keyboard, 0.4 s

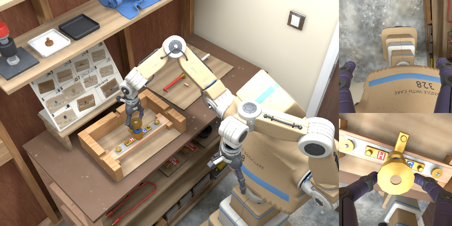R -214 1285 1124, 1 100 0, 53 0 85, 50, tips 0 -33 146, 0 34 146. L 151 1051 671, 0 100 0, -58 0 81, 126, tips 0 75 146, 0 -74 147. Base. Camera 1446, -3 74 68, 100 4 0

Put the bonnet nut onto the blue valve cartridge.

R> f27 x15
